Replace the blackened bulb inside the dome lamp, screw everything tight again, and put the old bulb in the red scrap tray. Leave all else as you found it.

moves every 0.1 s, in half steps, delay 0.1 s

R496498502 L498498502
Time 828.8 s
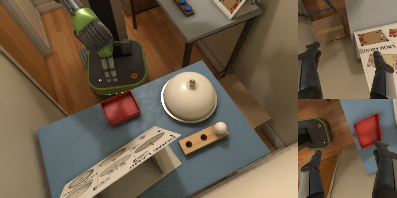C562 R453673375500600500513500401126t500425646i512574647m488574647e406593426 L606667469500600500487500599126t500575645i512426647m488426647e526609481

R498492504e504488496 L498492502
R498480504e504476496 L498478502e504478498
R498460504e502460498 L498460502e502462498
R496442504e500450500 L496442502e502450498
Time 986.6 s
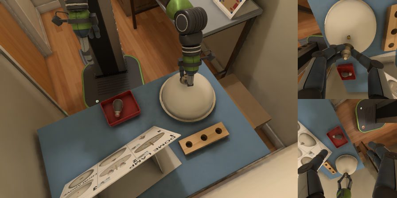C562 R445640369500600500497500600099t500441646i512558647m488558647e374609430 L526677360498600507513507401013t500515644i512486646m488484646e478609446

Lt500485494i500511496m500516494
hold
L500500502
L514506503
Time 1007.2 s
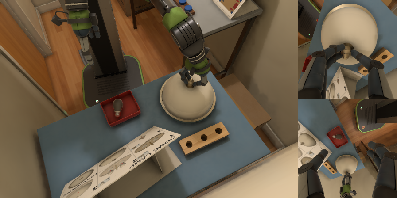C562 R445640369500600500497500600099t500441646i512558647m488558647e374609430 L532686361495600504580507441015t500516644i512486646m488483647e479608442

L498494502500380500500t500503499i500497499m500497499
L500494504502358500500t500507500i500492499m500492499
L500496504502348498500t500509501i500490500m500493500
L502496506502344498500t500507501i500492500
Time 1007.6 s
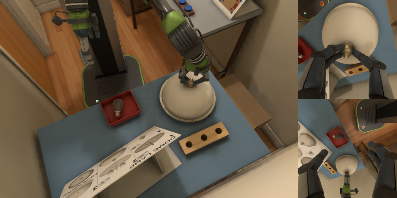C562 R444640369500600500497500600099t500441646i512558647m488558647e374609430 L532685361492600500599508489023t500521644i512482646m488480646e480607438

L500496506502342498500t500502501i500496501
L500496508504342498500
L498496508504344500500
L498496508504344500500
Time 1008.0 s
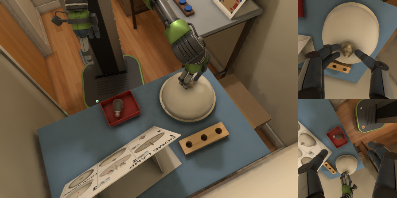C562 R444640369500600500497500600099t500441646i512558647m488558647e374609430 L532685361494600493574509567035t500527645i512474646m488475647e485603427

L496496508504344500500
L496496506504344502500
L496496506504344502500
L496496506504346502500
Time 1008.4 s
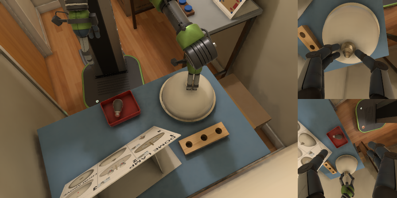C562 R445640369500600500497500600099t500441646i512558647m488558647e374609430 L532685361501600491499509600035t500526645i512474647m488475647e492599420

L496496506504346504500
L496496504502346504500
L494496502500346504500
L494498502500346502500
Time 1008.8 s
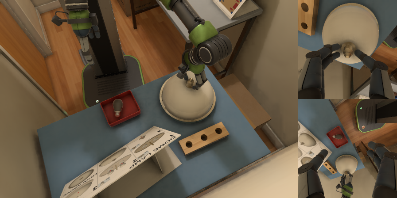C562 R445640369500600500497500600099t500441646i512558647m488558647e374609430 L532685361506600495425508565035t500526645i512474647m488475647e496597420

L496498502500346502500
L496498502500346502500
L496496500498346502500
L496496500498346500500
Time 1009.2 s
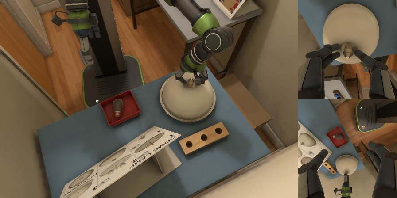C562 R445640369500600500497500600099t500441646i512558647m488558647e374609430 L532685361508600502401508487035t500526645i512474647m488475647e494601428

L498498500498346500500
L498500500498346500500
L498500500498348500500
L500500500496350498500
